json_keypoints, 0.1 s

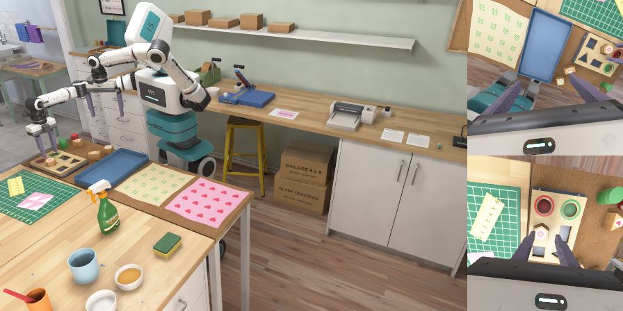R 594 -305 969, 1 0 -100, -98 -18 -1, 53. L 366 -73 1161, 0 0 -100, 65 -76 0, 128. Base. Camera 1173 1419 1837, -66 -56 -50, -64 76 -2
{"right": {"points": [592.8, -305.8, 1088.8, 629.3, -298.6, 969.1, 557.8, -312.0, 968.6]}, "left": {"points": [365.9, -72.5, 1281.0, 413.9, -129.1, 1161.1, 317.6, -16.7, 1160.9]}, "base": [0.0, 0.0, 0.000]}

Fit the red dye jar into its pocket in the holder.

{"right": {"points": [554.4, -336.6, 1092.6, 590.4, -329.3, 972.7, 518.8, -342.6, 972.5]}, "left": {"points": [365.8, -72.8, 1281.0, 413.8, -129.3, 1161.1, 317.5, -17.0, 1160.9]}}
